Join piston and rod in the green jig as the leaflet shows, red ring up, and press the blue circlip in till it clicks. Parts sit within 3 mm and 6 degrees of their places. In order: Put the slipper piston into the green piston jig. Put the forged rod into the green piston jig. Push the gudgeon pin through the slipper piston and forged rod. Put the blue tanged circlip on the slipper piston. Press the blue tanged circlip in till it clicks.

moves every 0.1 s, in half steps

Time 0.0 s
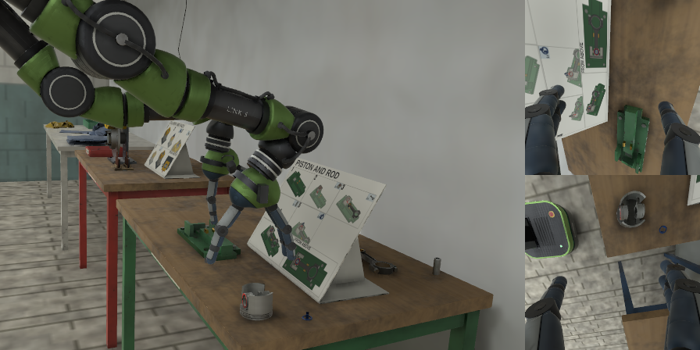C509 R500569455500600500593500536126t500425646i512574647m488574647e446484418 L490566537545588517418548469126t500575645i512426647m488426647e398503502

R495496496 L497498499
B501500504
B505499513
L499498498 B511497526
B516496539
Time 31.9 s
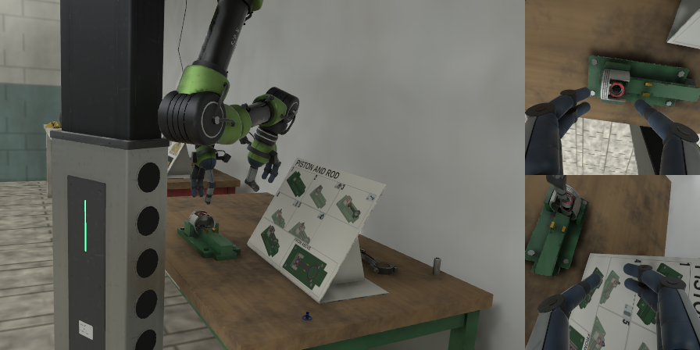C509 R503557577504580560561451562032t500475645i512524646m488524646e468511481 L459576605497600503549504413061t500540646i512461647m488461647e382521569

R500454500e499450498 L500452500e500450500
R500470500e499466498 Le500466500
L499486498
hold
hold
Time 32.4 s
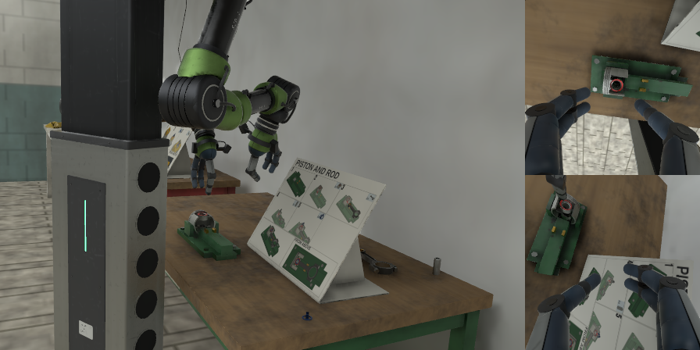C509 R504552577504580560561450562032t500475645i512524646m488524646e468504481 L460570605497600503549504413061t500540646i512461647m488461647e382515569

L500498500
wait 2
B500500497
B500499485
B500498468
B500497452
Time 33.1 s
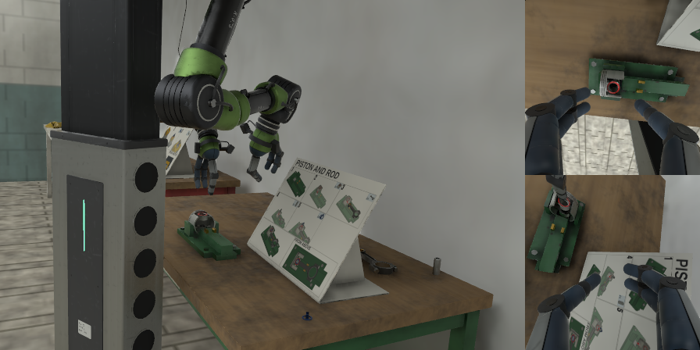C509 R506551573507580559563451559032t500475645i512524646m488524646e465504479 L463570604497600503544504411061t500540646i512461647m488461647e384515571

B500496443
B500496440
B500496445
B500497456
B500498473
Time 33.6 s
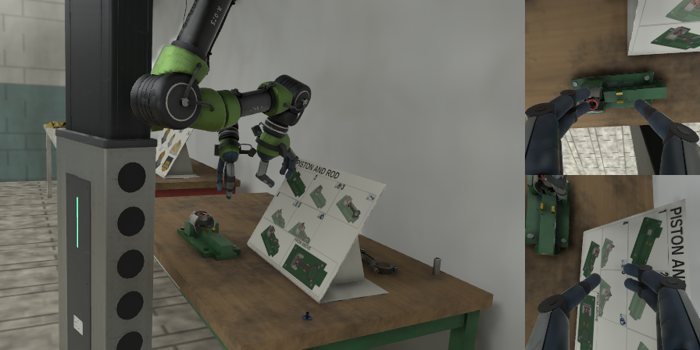C509 R514551557519580557574451545032t500475645i512524646m488524646e455504473 L478570595498600504526504403061t500540646i512461647m488461647e395515579

hold
hold
hold
hold
hold
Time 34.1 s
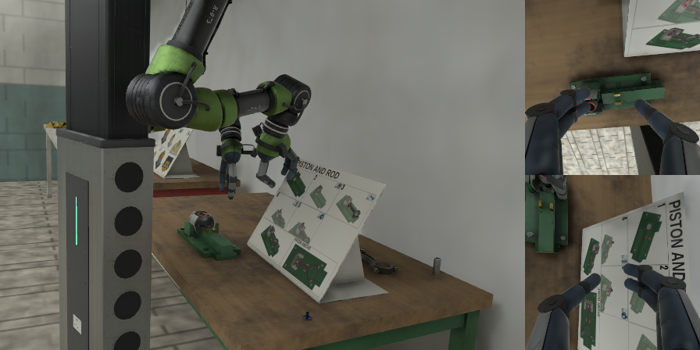C509 R514551556520580556575451544032t500475645i512524646m488524646e454504472 L479570595498600504524504403061t500540646i512461647m488461647e395515580

hold
R534470511506510498500 L497502517498494501500
R566442523513518494500 L496504537496488501500
R594420536518526490500 L494508552496484501500
R605416540519528489500 L493508558496484501500
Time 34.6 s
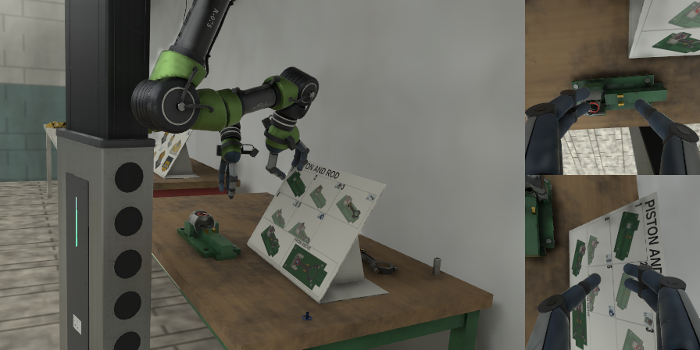C509 R523544558526577559577447535032t500475645i512524646m488524646e456507478 L479570599498600502529502404061t500540646i512461647m488461647e397515579

R610420542521528488500 L493508558496482501500
R613426542519528489500 L492508556494482502500
R617440544517528489500 L494508555494482502500
R622456548512526492500 L491508554496484501500
R625488549503524498500 L491506554496484501500
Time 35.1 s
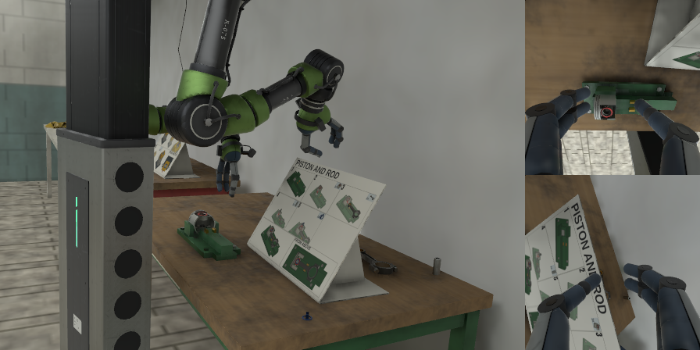C509 R544531567542567561578439515032t500475645i512524646m488524646e469514493 L478572609497600497540499408061t500540646i512461647m488461647e402516578

R625520549497520502500 L489506556496482501500
R622548541489516505500 L492506556496482501500
R616568533484514508500 L490508557496482501500
R602588518479512512500 L489506556494484499500
R585604505476508514500 L488506554494484499500
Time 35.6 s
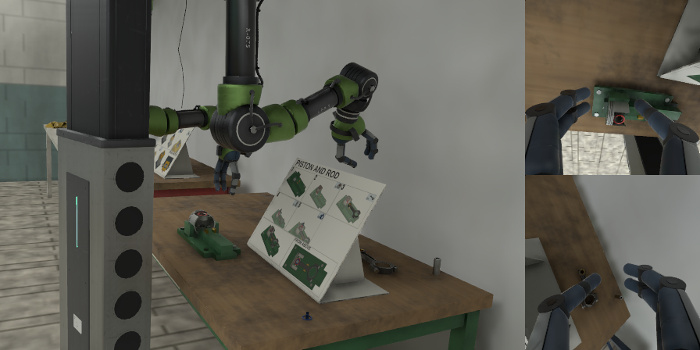C509 R570538576547571552581441507032t500475645i512524646m488524646e491517506 L476574621498600493551495414061t500540646i512461647m488461647e408516580

R565618490472506516500 L488506554496482501500
R547626480471502517500 L488506554496482501500
R531632474470500520500 L486506555496482501500
R521634471468498521500 L486506555496484501500
R512636468467498522500 L486506555496484501500
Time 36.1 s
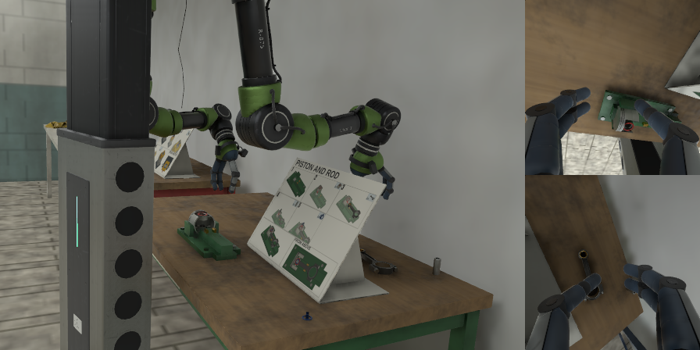C509 R583567573537587533588456517032t500475645i512524646m488524646e503515514 L473575634499599488562491422061t500540646i512461647m488461647e412517584

R506634467462496523500 L488506557494484499500
R503624469462494526500 L486506555494484499500
R499608474462494526500 L486506555494484499500
R497576481470496523500 L486504555496484501500
R495544489478496515500 L487504552496484501500
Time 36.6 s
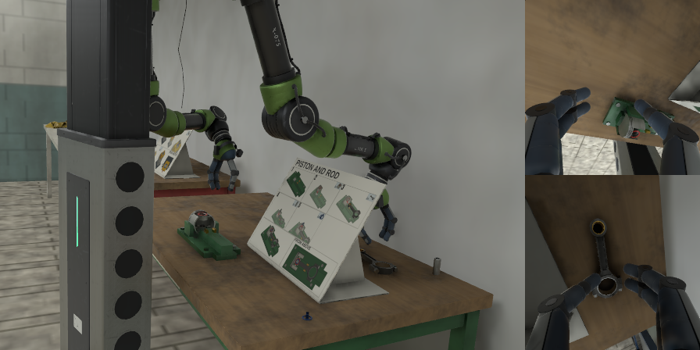C509 R584591567521597512593476528032t500475645i512524646m488524646e517510523 L471577644501599484570488429061t500540646i512461647m488461647e417517591

R496518493488498508500 L489502537496488501500
hold
hold
hold
hold
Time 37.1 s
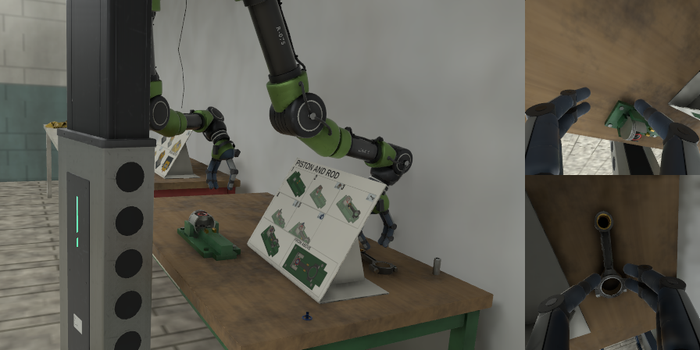C509 R583594566516598505594483530032t500475645i512524646m488524646e521509525 L470577650502598482574486434061t500540646i512461647m488461647e418516594

hold
R500516500
R498534501
R497544499
R497546499
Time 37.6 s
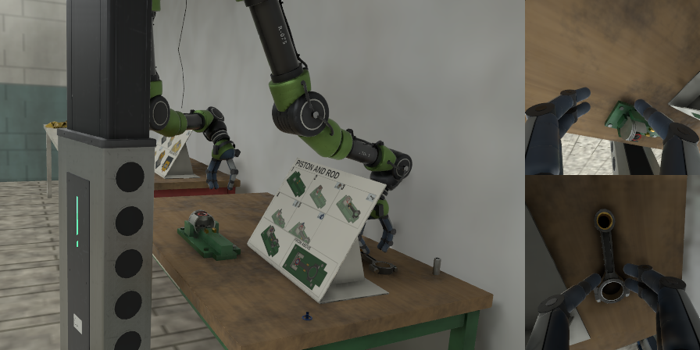C509 R583599566516599505594483530032t500475645i512524646m488524646e522508526 L470577650502598482574487434061t500540646i512461647m488461647e418516594

R499542498
R499538498
R499524498
hold
hold
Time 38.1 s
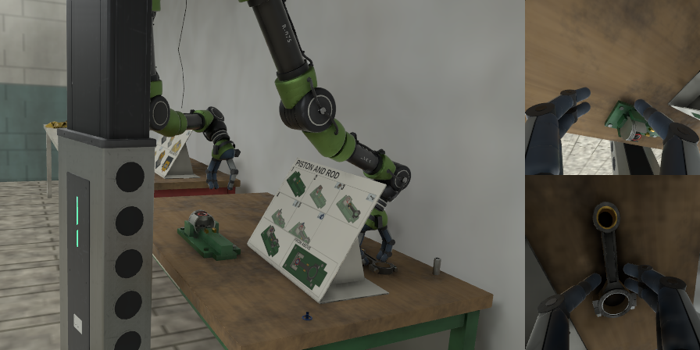C509 R583606566516599505594483530031t500476645i512524646m488524646e526506528 L470577650502598482574487434061t500540646i512461647m488461647e418516594

hold
hold
hold
Rt500504500i500496500m500496500
hold
Ri500496500m500496500
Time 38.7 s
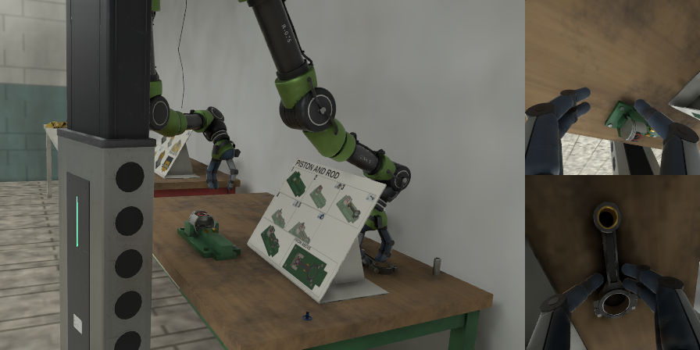C509 R583606566516599505594483530025t500479645i512521646m488521646e526506528 L470577650502598482574487434061t500540646i512461647m488461647e418516594

Rt500504500i500496500m500496500
Ri500496500m500496500
Rt500503500i500496500m500501500
Rt500503501i500496500
Rt500503501i500496500
Rt500504500i500500501
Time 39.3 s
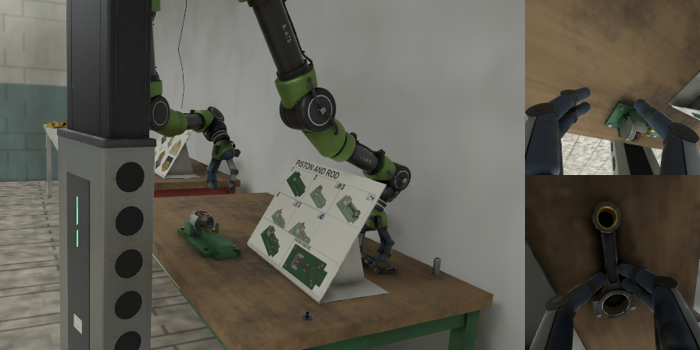C509 R583606566516599505594483530017t500484646i512516647m488521646e526506528 L470577650502598482574487434061t500540646i512461647m488461647e418516594

Rt500505500
Rt500505498i500494498m500496499
Rt500515493i500484494m500487496
Rt500524486i500476489m500478492
Rt500526484i500475488m500478491
R499492498t500526485i500475488m500478491
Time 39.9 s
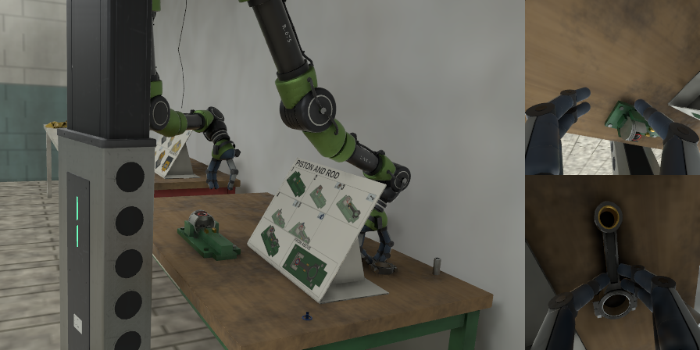C509 R583606566516599505594483530011t500488644i512515647m488518646e526506528 L470577650502598482574487434061t500540646i512461647m488461647e418516594

R499484498t500521489i500478490m500483493
R498466501503498501500t500519491i500480491m500484494
R498446508503496501500t500522489i500478490m500482493
R488434532505492504500t500521489
R477434569509488506500t500522488
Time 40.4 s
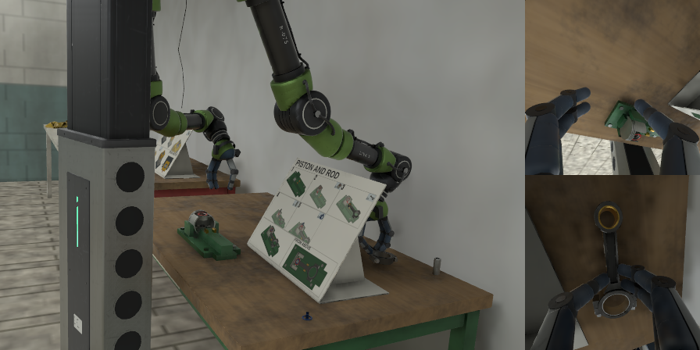C509 R583599568516599507593483532012t500488644i512515647m488518646e523508527 L470577650502598482574487434061t500540646i512461647m488461647e418516594

R463444602513486508500t500525486i500476488m500480492
R453454621514486507500t500526485i500474487m500479491
R446458628513486505500
R442460628513486505500
R437460625513488505500
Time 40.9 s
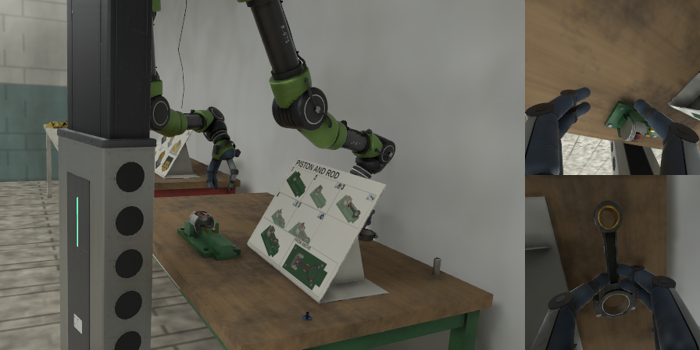C509 R572589594509598518590484541011t500488644i512514647m488518646e522505534 L470577650502598482574487434061t500540646i512461647m488461647e418516594

R435458621513488505500
R430452615511490505500
R428442611511490505500
R425432604509488506500
R422424596511488505500
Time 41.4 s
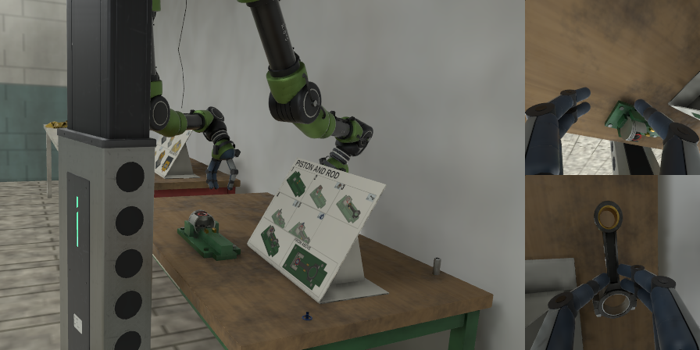C509 R558579618504597525587484546011t500488644i512514647m488518646e520502544 L470577650502598482574487434061t500540646i512461647m488461647e418516594

R419416588512488504500
R417412580516490502500
R413406568520492501500
R408404553526496499500
R399408529531496499500
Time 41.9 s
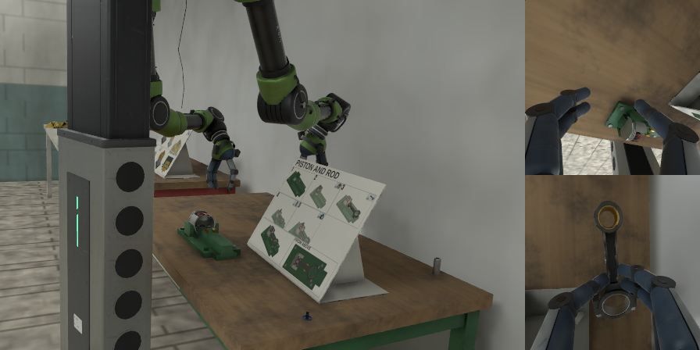C509 R540560634502593538585478549011t500488644i512514647m488518646e513504546 L470577650502598482574487434061t500540646i512461647m488461647e418516594

R389420503531496499500
R377436479526492499500
R371452462522490500500
R371470445516488502500
R379490427508488502500
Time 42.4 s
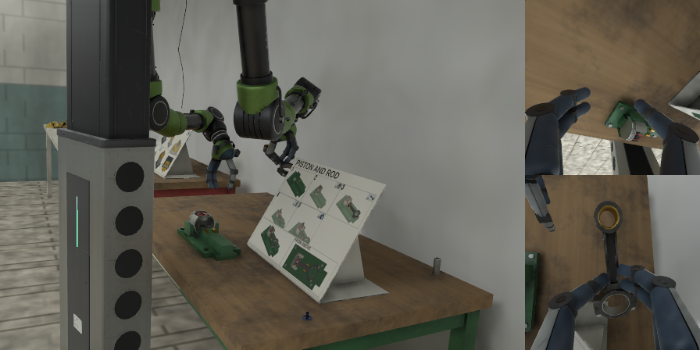C509 R517550630500586552582470549011t500488644i512514647m488518646e499512531 L470577650502598482574487434061t500540646i512461647m488461647e418516594

R387508412501488504500
R398526402495490503500
R408540396491494504500
R415554396488498503500t500525486
R419566398487502502500
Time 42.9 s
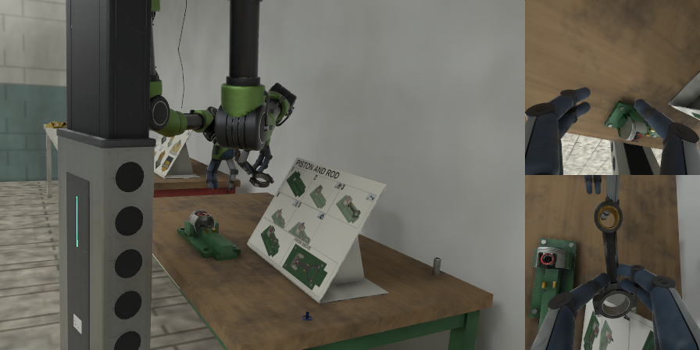C509 R494557609496588548580474554011t500488644i512514647m488518646e490517511 L470577650502598482574487434061t500540646i512461647m488461647e418516595

R421574404486506500500
R423580407482508498500
R427586409478512496500
R434588409473514492500
R440588410469518490500
